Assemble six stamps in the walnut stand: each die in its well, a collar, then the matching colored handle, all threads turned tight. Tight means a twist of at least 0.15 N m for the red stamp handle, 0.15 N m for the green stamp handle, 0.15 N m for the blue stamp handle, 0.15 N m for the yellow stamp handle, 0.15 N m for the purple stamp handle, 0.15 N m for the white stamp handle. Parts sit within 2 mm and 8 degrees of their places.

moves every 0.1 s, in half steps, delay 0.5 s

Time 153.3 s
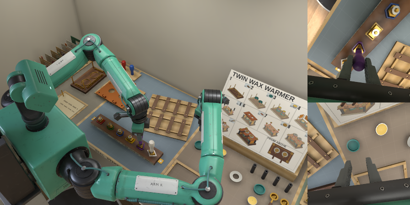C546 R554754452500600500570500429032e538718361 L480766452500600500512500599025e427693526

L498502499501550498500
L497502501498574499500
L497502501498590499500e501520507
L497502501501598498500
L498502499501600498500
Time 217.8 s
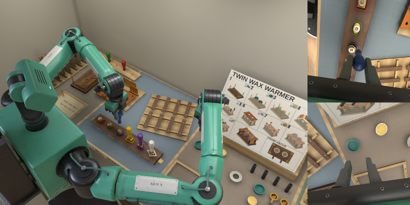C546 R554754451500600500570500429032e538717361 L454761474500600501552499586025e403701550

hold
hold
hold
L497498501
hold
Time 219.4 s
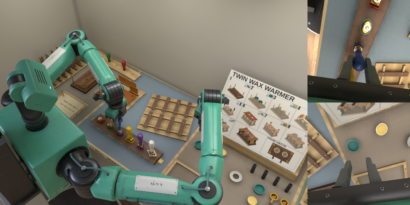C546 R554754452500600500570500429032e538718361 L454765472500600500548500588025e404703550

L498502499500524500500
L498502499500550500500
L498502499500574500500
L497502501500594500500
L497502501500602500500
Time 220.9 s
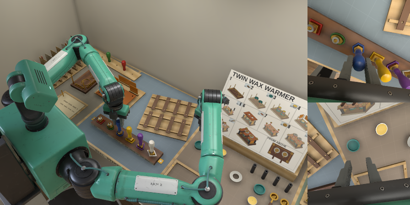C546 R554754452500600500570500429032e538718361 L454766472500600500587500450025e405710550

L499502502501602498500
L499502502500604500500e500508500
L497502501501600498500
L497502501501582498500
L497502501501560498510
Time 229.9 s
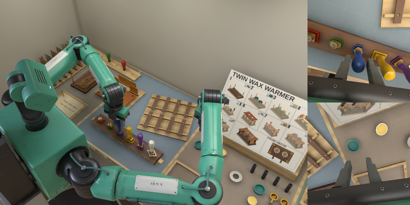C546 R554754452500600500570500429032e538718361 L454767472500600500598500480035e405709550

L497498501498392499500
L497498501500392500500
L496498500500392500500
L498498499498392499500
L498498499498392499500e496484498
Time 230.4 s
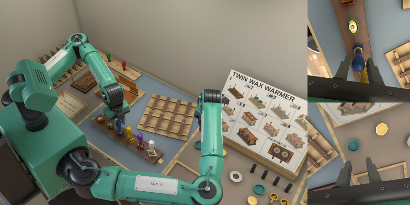C546 R554754452500600500570500429032e538717361 L454768472500600500574500567035e404706550

L497498501500390500500
L498498499500392500500
L498498499498392499500
L497498501498392499500e497482496
L496498500499392502500
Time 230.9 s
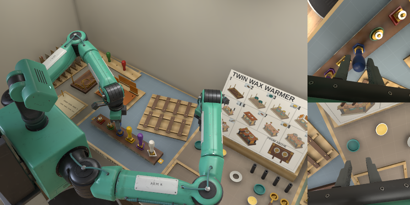C546 R554754452500600500570500429032e538718361 L454767472500600500480500598035e404702550

L496498500499396502500
L498498499500416500500
L498500499500440500500
L497500501500468500500
hold
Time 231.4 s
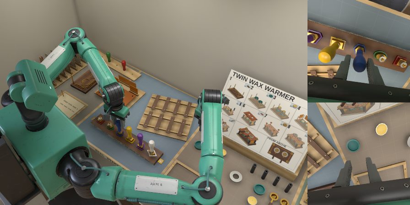C546 R554754452500600500570500429032e538717361 L454767472500600500405500532035e403697548

L497498501500498500500
hold
hold
L496498498500526500480
L496498498500554500500
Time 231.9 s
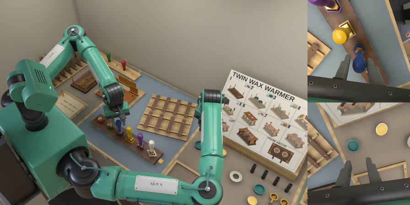C546 R554754452500600500570500429032e538718361 L454767472500600500403500474035e403695548

L497500501501580498500e501514503
L497500501501600498500
L497500501500606500500
L499500502500608500500
L499500502501608498500
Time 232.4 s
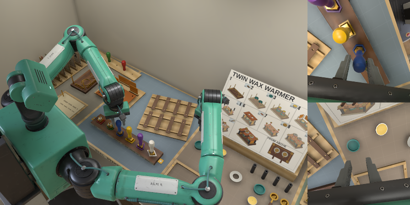C546 R554754452500600500570500429032e538718361 L454767472499600500401499487027e404696548

L497500501501608498500e501514503
L498500499501608498500
L498500499501610498500
L497500501501610498500
L499500502501608498500
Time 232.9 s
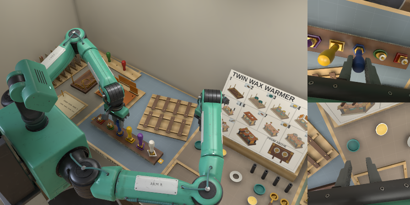C546 R554754452500600500570500429032e538718361 L454767472499600500432500573025e404701549

L499500502501608498500e498512504
L500500500501608498500
L500500500501608498500
L500500500501608498500
L499500502501610498500
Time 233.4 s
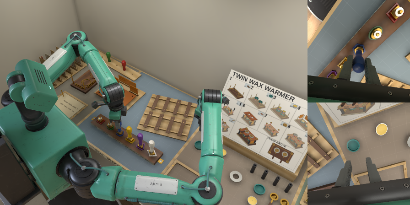C546 R554754452500600500570500429032e538718361 L454767472499600500529500596025e404705550

L497500501501608498500e498508504
L500500500501608498500
L500500500501608498500
L500500500501608498500
L498500499500608496500
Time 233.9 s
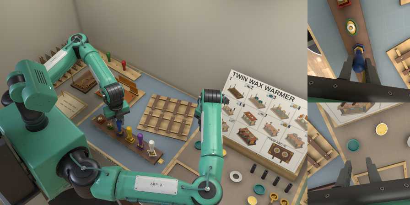C546 R554754452500600500570500429032e538718361 L454767472499600500597501524025e404709550

L498500499500610496500e496508503
L498500499501610498500
L500500500501608498500
L500500500501608498500
L498500499501608498500
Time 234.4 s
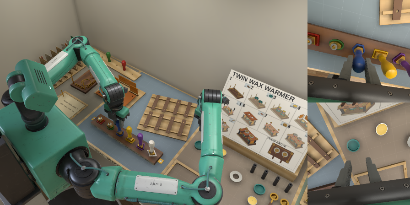C546 R554754452500600500570500429032e538718361 L454767472499600500571501429025e405712550

L498500499501604498500
L497500501501586498500e496504503
L499500502501560498510
L499500502501534498500
L497500501500508500500
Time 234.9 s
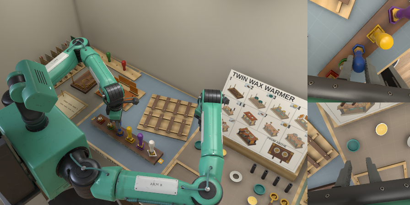C546 R554754452500600500570500429032e538718361 L454767472500600500465500406025e405715551

L496498500500478500500
L496498498500452500500
L498498499500426500500
L498500499500406500500
L497500501498398499500
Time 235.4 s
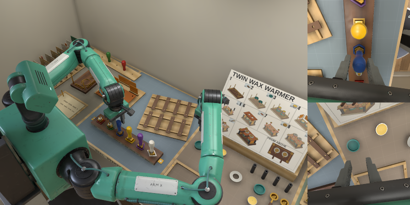C546 R554754452500600500570500429032e538718361 L454768472500600500425500434035e405715551

L497498501498396499500
L497498501500396500500
L496498498500396500500e500484500
L496498498500396500500
L497498501500396500500
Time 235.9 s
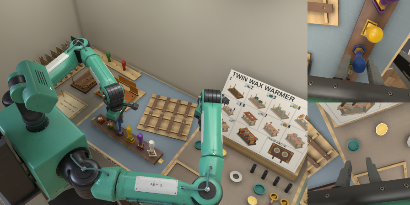C546 R554754452500600500570500429032e538718361 L454768472500600500479500402035e405714551

L497500501498398499500
L498498499498396499500
L496498498500396500500
L498498499500396500500e497484501
L497498501498396499500
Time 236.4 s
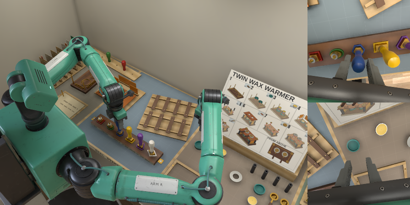C546 R554754452500600500570500429032e538717361 L454768472500600501570501429035e405711550

L497498501500398500500
L497498501500396500500
L498498499498398499500
L496498498498398499500
L496500500500396500500
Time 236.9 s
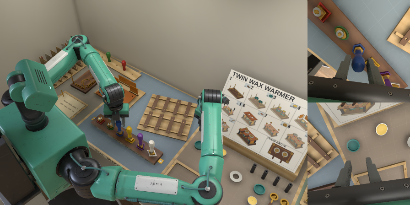C546 R554754452500600500570500429032e538718361 L454768472500600500598500520035e404708550

L497500501500398500500e499484497
L498498499500396500500
L498498499500396500500
L497498501498398499500
L497498501498398499500
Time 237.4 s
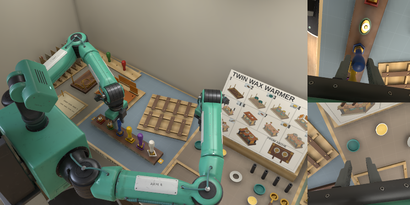C546 R554754452500600500570500429032e538718361 L454768472500600500537500593035e404705550

L496498500500400500500e499482497
L496498498500418500500
L498498499500442500500
L497500501500468500500
hold
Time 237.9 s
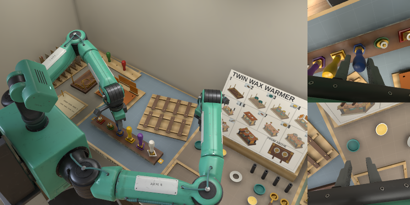C546 R554754452500600500570500429032e538718361 L454768472500600500443500582035e403701549

hold
hold
L498498499500524500480
L498498499500550500500
L497498501500572500500
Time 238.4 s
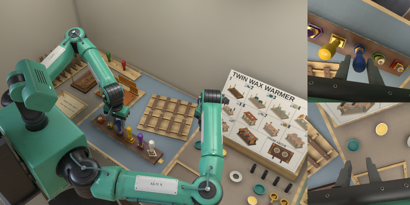C546 R554754452500600500570500429032e538717361 L454768472500600500407500538035e403698549

L497500501500588500500
L497500501500598500500
L497500501501598498500e502514501
L497500501501598498500
L498500499501598498500
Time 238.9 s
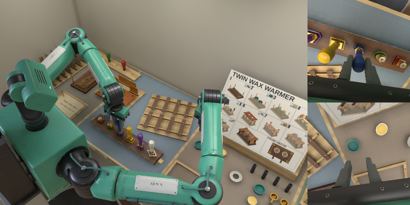C546 R554754452500600500570500429032e538717361 L454768472500600500420500560026e404700549

L497500501501598498500
L497500501501600498500
L497500501503598499500
L497500501503598499500e503506499
L499500502503598499500
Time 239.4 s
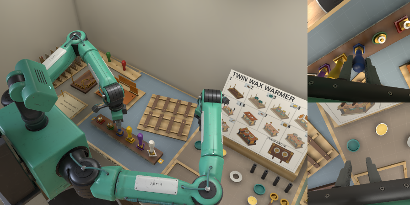C546 R554754452500600500570500429032e538717361 L454768472500600500500500600025e404705550

L499500502501598498500
L499500502501598498500
L500500500501598498500
L500500500503598499500
L500500500501598498500
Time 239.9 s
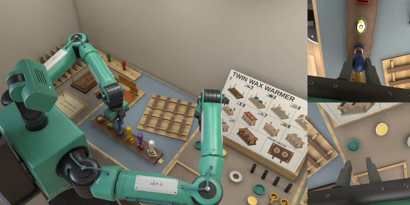C546 R554754452500600500570500429032e538717361 L454768472499600500586500550025e404708550

L500500500501594498500e499506502
L500500500499588497500
L500500500499564497500
L500500500501542498500
L498500499501532498500
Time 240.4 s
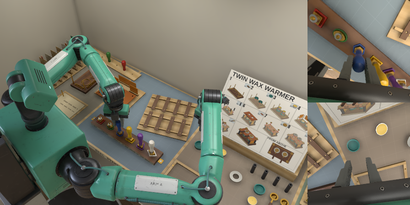C546 R554754452500600500570500429032e538717361 L454768472499600500595501469025e405711550

L498500499499530497500
L498500499499530497500
L500500500499528497500
L500500500501528498500
L500500500501530498500
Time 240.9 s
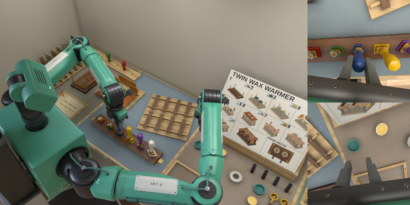C546 R554754452500600500570500429032e538718361 L454768472499600500558501419025e405712550

L500500500499530497500
L498500499499530497500
L498500499501530498500
L498500499501528498500
L500500500500530500500e500498500
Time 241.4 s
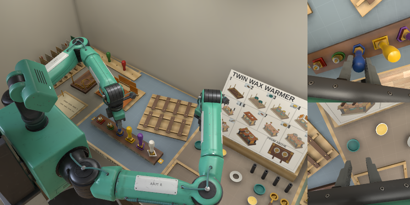C546 R554754452500600500570500429032e538718361 L454768472499600500533501406025e405713550

L500500500500530500500
L498500499501522498500
L497498501500494500500
hold
hold
